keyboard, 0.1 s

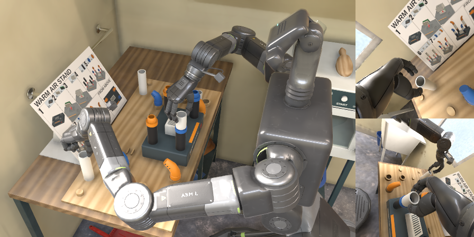R 15 776 914, 1 100 -2, -82 0 -57, 35, tips 14 23 124, 25 73 125, 7 71 125, -10 43 56, -22 42 51. L -321 853 821, 0 100 0, 88 0 -48, 44, tips 15 -18 125, 24 -77 125, 7 -76 126, -10 -40 66, -22 -39 59. Base. Camera 1009, 0 65 76, 100 0 0

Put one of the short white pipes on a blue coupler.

R> r8 w1 z13 thumb 0 -2 0 index -1 2 0 middle 0 2 0 ring 0 -1 3 little 0 -2 3
